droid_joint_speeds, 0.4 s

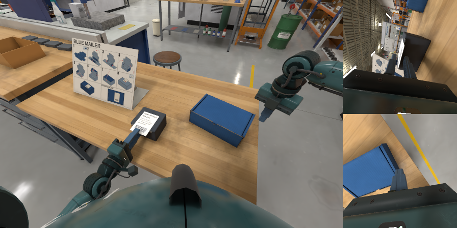R joints 88 58 -91 98 -92 88 -96, 472 -311 145, -1 -1 -100, -71 -71 1, 0. L joints -26 23 -14 118 -138 -3 62, 416 164 77, 93 -36 0, 0 1 -100, 20. Torso joints 423. Base. Head 4 47. Camera 109 5 530, 68 5 -73, 7 -100 0

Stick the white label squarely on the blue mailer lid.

[0.00, 0.00, 0.01, -0.11, 0.01, 0.00, -0.01, 1.00, 0.04, -0.03, -0.01, -0.02, 0.00, 0.03, -0.01, 0.82, 0.000, 0.000, 0.000, 0.000, 0.00, 0.00]
